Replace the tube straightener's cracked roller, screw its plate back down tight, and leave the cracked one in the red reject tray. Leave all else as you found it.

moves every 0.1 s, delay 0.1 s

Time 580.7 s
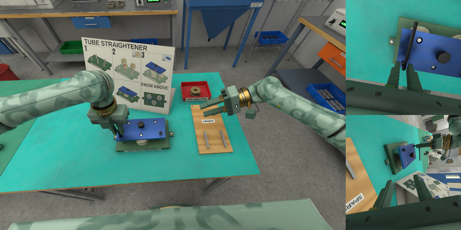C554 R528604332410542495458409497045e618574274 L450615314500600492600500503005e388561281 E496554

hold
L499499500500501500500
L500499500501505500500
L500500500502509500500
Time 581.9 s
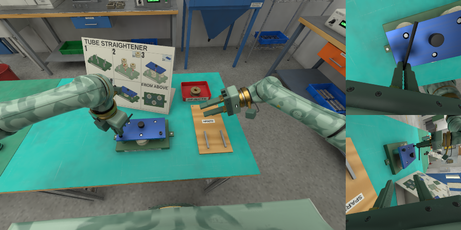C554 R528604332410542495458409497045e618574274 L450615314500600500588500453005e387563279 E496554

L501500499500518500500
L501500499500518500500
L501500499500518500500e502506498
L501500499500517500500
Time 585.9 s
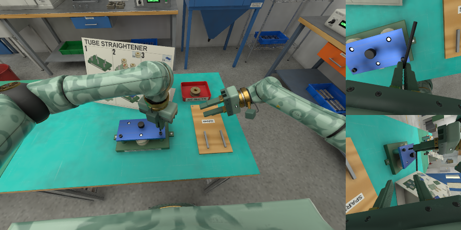C554 R528604332410542495458409497045e617574274 L489609316500600500592500460005e419559300 E496554

L499509500
L499507500
L500506500
L500505499
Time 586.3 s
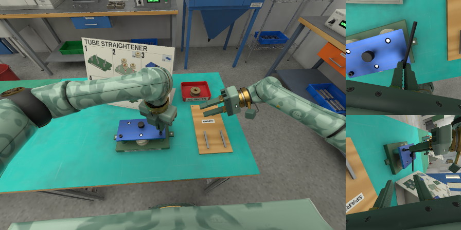C554 R528604332410542495458409497045e617574274 L489612317500600500592500460005e419561299 E496554

L500508499
L500510499
hold
hold
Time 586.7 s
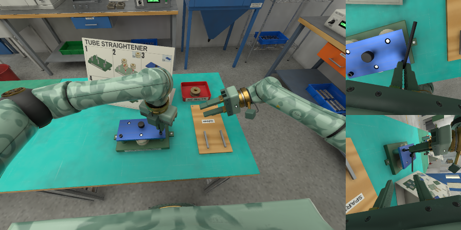C554 R528604332410542495458409497045e617574275 L489613317500600501592500460006e419561300 E496554

L499509499
hold
L499508498
L499504498
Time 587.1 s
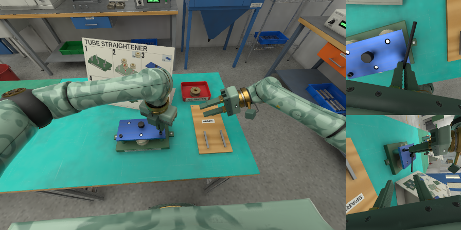C554 R528604332410542495458409497045e617574274 L489613317500600501592500460005e419562299 E496554

L499501497499499501500
L499501498499497500500
L500501500500496500500
L499501500500502500500
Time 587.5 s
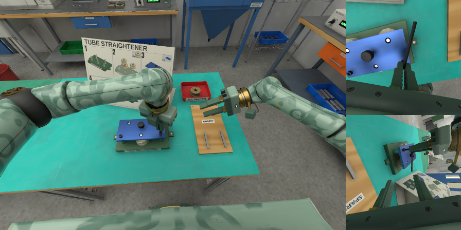C554 R528604332410542495458409497045e617574274 L489613317500600500593500463005e419561299 E496554

L499501500500507500500
L498501499500501500500
L498501498500494501500
L499501498500499501500e500504499
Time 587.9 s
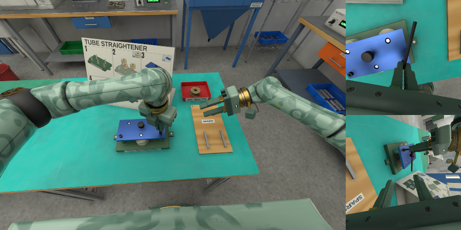C554 R528604332410542495458409497045e617574274 L488613316500600500593500463005e418561299 E496554

L501501497500506500500e501506499
L502501498500502500500
L502501499500494500500
L502501500500498500500
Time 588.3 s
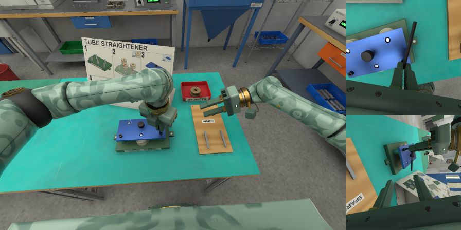C554 R528604332410542495458409497045e618574274 L489612316500600500593501462005e419561299 E496554

L502501501500506499500
L500501502500502499500
L499501501500494500500
L499501500500498500500
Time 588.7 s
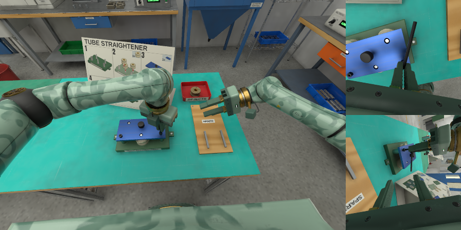C554 R528604332410542495458409497045e618574274 L489613316500600500593500462005e419561299 E496554

L499502499500505500500
L499503499
L499502499500499500500
hold
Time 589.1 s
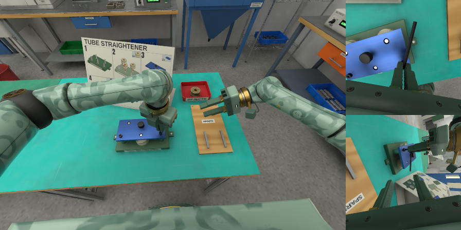C554 R528604332410542495458409497045e617574274 L489614316501600500591499460005e419562299 E496554

L499501499500499501500
hold
hold
L499501499500500500540
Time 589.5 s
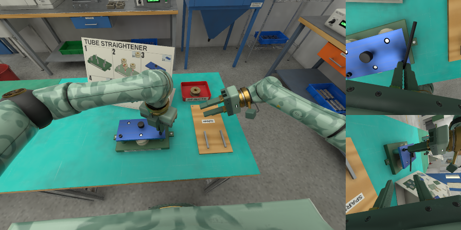C554 R528604332410542495458409497045e617574274 L489614316500600500592500460005e419562299 E496554

L499501499500500500540
L500501499500500500540
L500500500500500500524
hold
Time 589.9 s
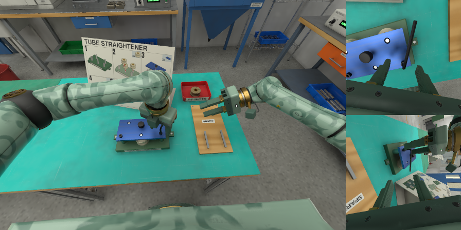C554 R528604332410542495458409497045e617574274 L489614316500600500592500460070e419562299 E496554

hold
L502499501
L513497508499499497500
L526495513497498494500
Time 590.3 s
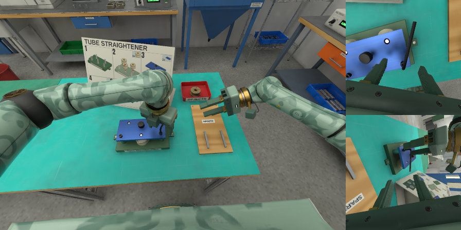C554 R528604332410542495458409497045e618574274 L491614318502600500592498461070e420562299 E496554

L535495506497498493500e525507503
L538497493498498493500
L530498476499498495500
L517499465500498498500
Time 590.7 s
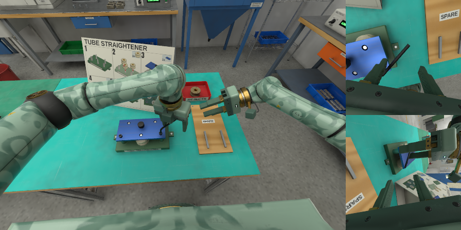C554 R528604332410542495458409497045e617574274 L505612315511599496593488464070e429565300 E496554

L498499464500498499500
L481499467500498499500
L467500481499498500500e467503491
L461500497499498500500
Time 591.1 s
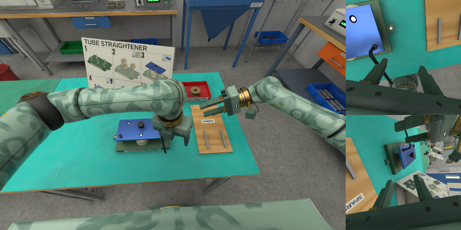C554 R528604332410542495458409497045e617574274 L499612303512599497594488467070e421565298 E496554

L465501516499498500500
L475501530499498501500
L493501538500497501500
L511500538
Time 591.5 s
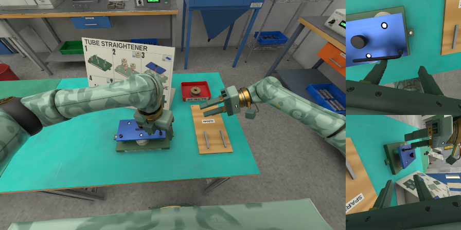C554 R528604332410542495458409497045e618574274 L489613314512599496595487470070e414564296 E496554

L527500526500498500500e532501510
L537499512500498500500e538502510
L538499493501498500500
L532499477502498500500
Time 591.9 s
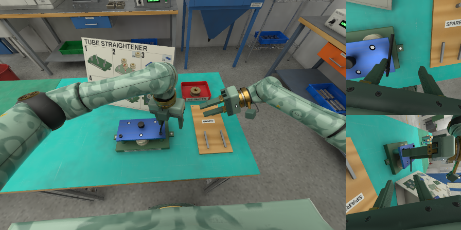C554 R528604332410542495458409498045e617574274 L503613319512599496596488473070e428564300 E496554

L515499466501498500500
L498499462500498500500
L480500468500498499500
L467500480500497500500e466503491
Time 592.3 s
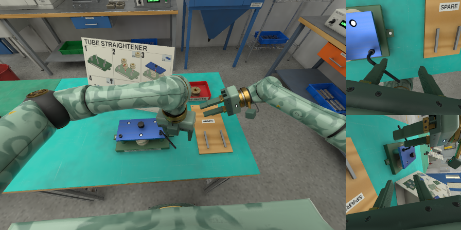C554 R528604332410542495458409497045e617574274 L503613305512599498596488476070e425564300 E496554

L462500498
L465500516499498500500
L477501530499498500500
L492501538499498500500
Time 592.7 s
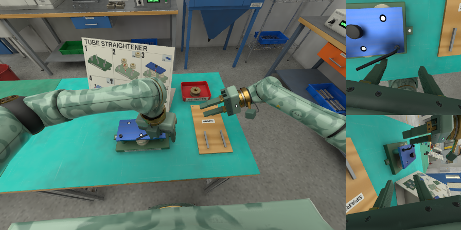C554 R528604332410542495458409497045e618574274 L490613311512599498597487480070e413564296 E496554

L511500536500498501500
L527499528501498501500
L537499511501498500500e537502509
L538500493501497500500
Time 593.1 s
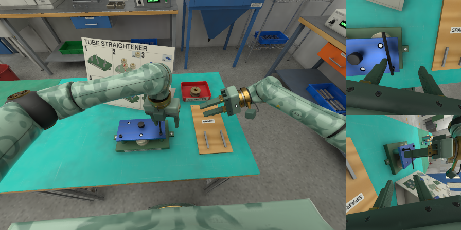C554 R528604332410542495458409497045e617574274 L499613322512599497598488482070e424564300 E496554

L529500476
L517499465501498499500
L498499463501498499500
L480499467500498500500
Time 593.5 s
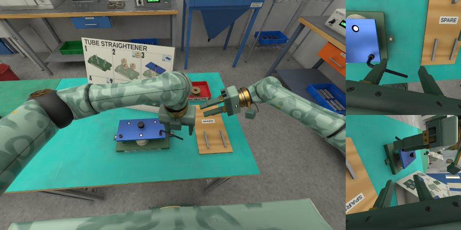C554 R528604332410542495458409497045e617574274 L506613309512599499598488486070e428564300 E496554

L467500481499498500500e466502492
L461500498499498500500e462503489
L466501517499498500500
L475500531499497500500
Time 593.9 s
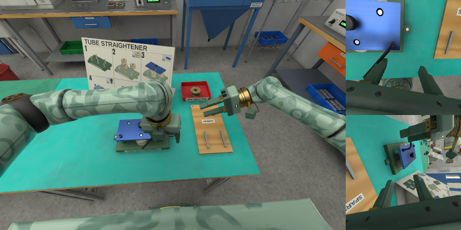C554 R528604332410542495458409497045e618574274 L492613308513599499599487489070e414564297 E496554

L494500537
L511500537500498501500
L528500526501498501500
L538499511501498500500
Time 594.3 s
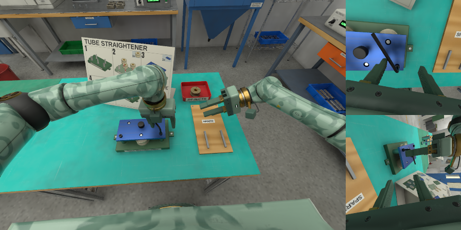C554 R528604332410542495458409497045e618574274 L495613322512599498599488492070e420563299 E496554

L537499492501498500500e532502506
L531499477501498500500
L515500466501498500500
L498500461501497499500
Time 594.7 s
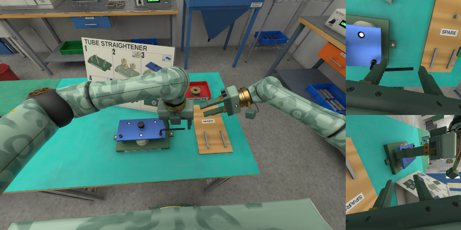C554 R528604332410542495458409497045e617574274 L507613314511599499599489495070e430563301 E496554

L480500468
L467499481500498500500
L462500499499498500500e464501490
L464500516499498500500e469502489
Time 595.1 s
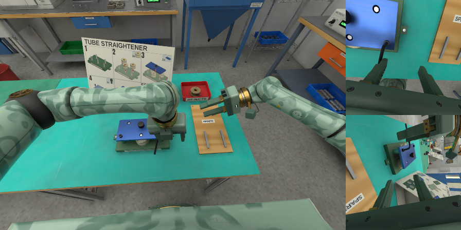C554 R528604332410542495458409497045e617574274 L495613306513599501599487499070e417563298 E496554

L476501530499498501500e484500494
L493501538499498501500e503499501
L513500536500498501500
L525500528501498500500
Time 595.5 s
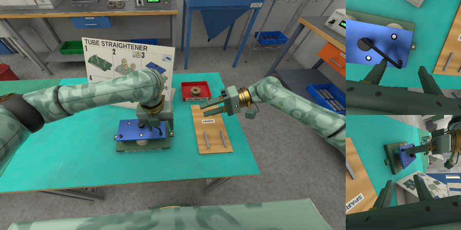C554 R528604332410542495458409497045e618574274 L492614321512599500599488502070e417563298 E496554

L519499516
L506499504500499500500
L493500492498500503500
L485503483496500506500
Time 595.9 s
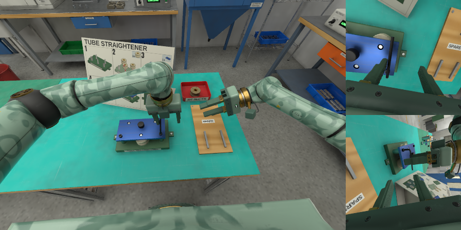C554 R528604332410542495458409497045e617574274 L495614323510599498599490503070e422562300 E496554

L481503481496500508500
L482503482496500508500
L489502488496500505500
hold
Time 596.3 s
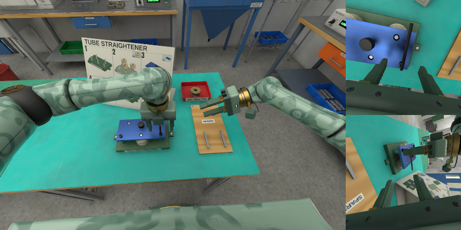C554 R528604332410542495458409497045e617574274 L488615317500600493600500503070e419559300 E496554

hold
hold
L500499499500500500460
L500499499500500500460
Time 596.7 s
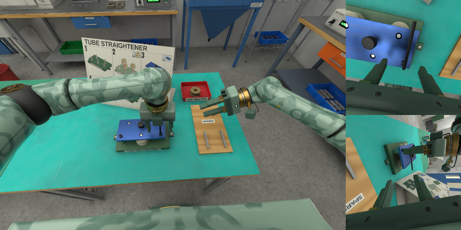C554 R528604332410542495458409497045e617574274 L488615316500600492600500503068e419559300 E496554

L499500500500500500460
L499500500500500500462
hold
hold
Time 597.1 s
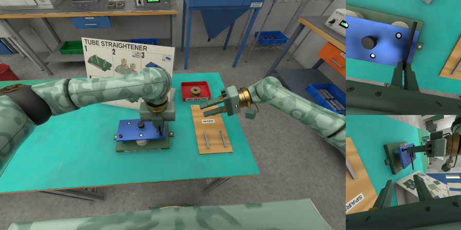C554 R528604332410542495458409497045e617574274 L488615316500600492600500503005e419559300 E496554

L499500500501501500500
L500500500501505500500
L500500500502509500500
L500500499502513500500
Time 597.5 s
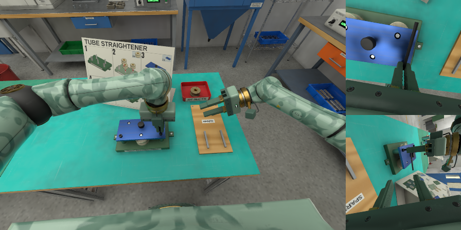C554 R528604332410542495458409497045e617574274 L488615316500600493600500496005e419560300 E496554

L500500499503516500500
L500500499503518500500e501507498
L500500499502518500500
L500500499502517499500
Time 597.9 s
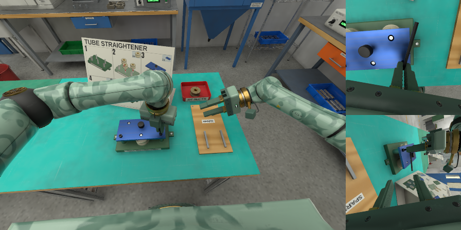C554 R528604332410542495458409497045e617574274 L489615316499600498596500471005e419562299 E496554

L501500499502517499500
L501500499501517500500
L501500499501518500500
L501500499501518500500
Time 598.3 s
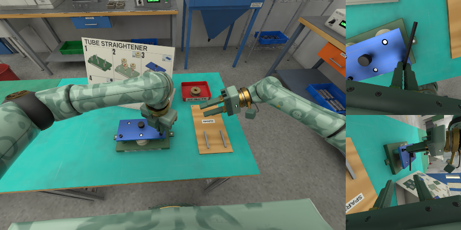C554 R528604332410542495458409497045e617574274 L489615316500600500585500448005e419563299 E496554

L500500498500518500500
L500500498500518500500e501508498
L500500498500518500500
L500500498500516500500
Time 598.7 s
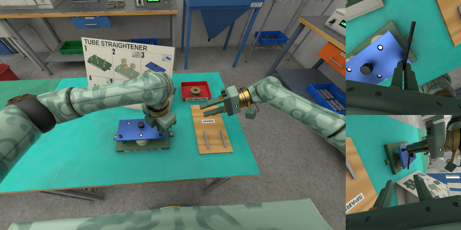C554 R528604332410542495458409498045e617574274 L489615316500600500569500428005e419565298 E496554

L501500498500513500500
hold
hold
L500500498500502501500
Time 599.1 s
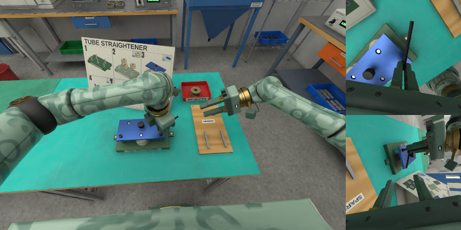C554 R528604332410542495458409497045e618574274 L489615316501600500561499421006e419566297 E496554

hold
L500500498500502501500
L500500498500506500500
L501500498500511500500
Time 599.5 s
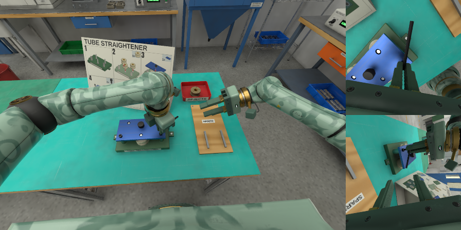C554 R528604332410542495458409497045e618574274 L489615316501600500559499419006e419566297 E496554

L501500498500513501500
L501500497500512501500
L501500497500508500500
hold
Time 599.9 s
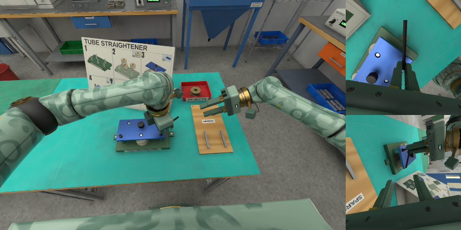C554 R528604332410542495458409497045e618574274 L489615316500600500547500412008e420567297 E496554

hold
R500499499500500500483 L501500498500498501500
L501500498500493501500
L501499498501489500500
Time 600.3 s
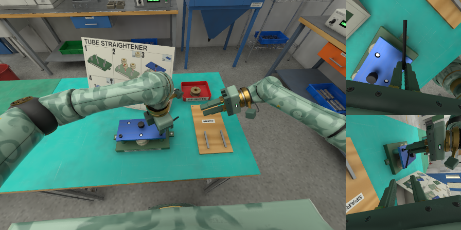C554 R528604332410542495458409498028e618574274 L489615316500600500551500414007e420566298 E496554

L501498498501487500500
L501492499500490500500
L501485499500494500500e500491503
L501476499501495500500
